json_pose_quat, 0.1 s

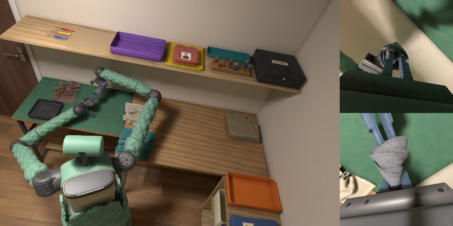R 840 -239 147, 0 0 -100, 85 52 0, 20. L 796 -175 135, 63 -78 -2, 67 55 -50, 16. Base. Camera -683 -39 1547, 58 -36 -73, -38 -91 15
{"right": {"position": [0.840, -0.239, 0.147], "rotation": [0.001, -0.489, -0.872, 0.000], "gripper": 0.020}, "left": {"position": [0.796, -0.175, 0.135], "rotation": [0.533, 0.131, 0.700, -0.457], "gripper": 0.016}, "base": [0.000, 0.000, 0.000]}

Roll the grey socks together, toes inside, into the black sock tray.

{"right": {"rotation": [0.001, -0.488, -0.873, 0.000], "gripper": 0.016}, "left": {"gripper": 0.012}}
